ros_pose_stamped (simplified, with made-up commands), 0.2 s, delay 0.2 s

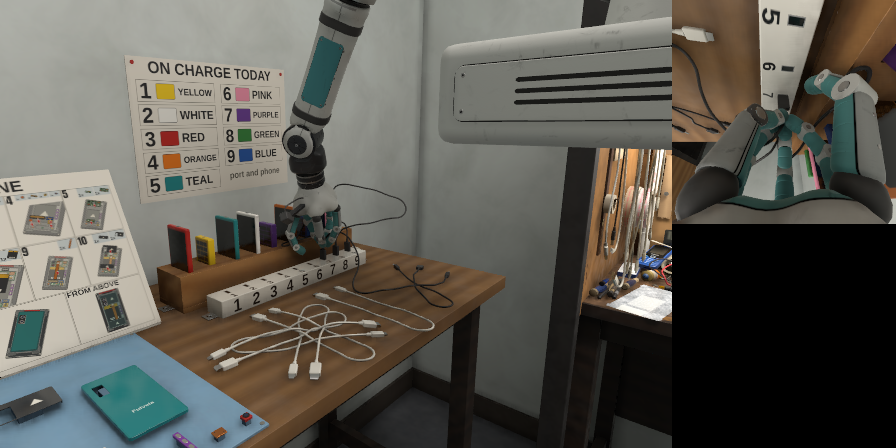R 658 -158 77, 10 -30 -95, 68 -68 29, 1, tips 0 -4 144, 48 -16 147, 5 7 143, -6 11 145, -10 0 147. Base. Camera -31 560 354, 65 -72 -23, -74 -67 -1
pose: {position: {x: 0.6584, y: -0.1585, z: 0.0775}, orientation: {x: 0.916, y: 0.366, z: -0.011, w: 0.161}}
gripper: {position: 0.0013}
thumb: {thumb_x: 0.0000, thumb_y: -0.0043, thumb_z: 0.1436}
index: {index_x: 0.0480, index_y: -0.0155, index_z: 0.1469}
middle: {middle_x: 0.0049, middle_y: 0.0073, middle_z: 0.1430}
ring: {ring_x: -0.0061, ring_y: 0.0114, ring_z: 0.1451}
little: {little_x: -0.0096, little_y: -0.0003, little_z: 0.1465}
base: {forward: 0.0000, left: 0.0000, turn_left: 0.000}

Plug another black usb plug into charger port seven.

pose: {position: {x: 0.6589, y: -0.1586, z: 0.0777}, orientation: {x: 0.916, y: 0.366, z: -0.011, w: 0.161}}
gripper: {position: 0.0238}
thumb: {thumb_x: 0.0000, thumb_y: -0.0220, thumb_z: 0.1441}
index: {index_x: 0.0484, index_y: -0.0155, index_z: 0.1469}
middle: {middle_x: 0.0125, middle_y: 0.0163, middle_z: 0.1439}
ring: {ring_x: -0.0135, ring_y: 0.0181, ring_z: 0.1470}
little: {little_x: -0.0194, little_y: -0.0067, little_z: 0.1473}
base: {forward: -0.0001, left: 0.0000, turn_left: 0.000}
